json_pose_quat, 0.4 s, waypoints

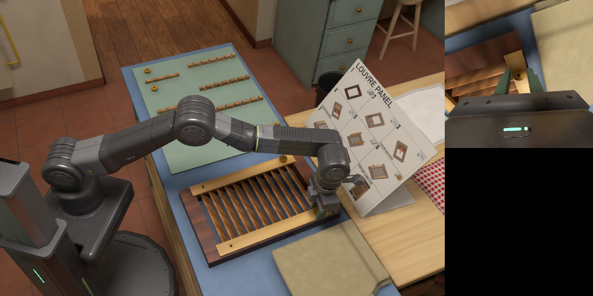R 155 -740 937, 0 0 -100, -91 -42 0, 33. Base. Camera -555 -634 2001, 62 16 -76, 26 -97 0
{"arm": {"position": [0.155, -0.740, 0.937], "rotation": [0.000, 0.843, -0.538, 0.000], "gripper": 0.033}, "base": [0.000, 0.000, 0.000]}

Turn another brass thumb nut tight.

{"arm": {"rotation": [-0.001, 0.991, -0.137, 0.000]}}
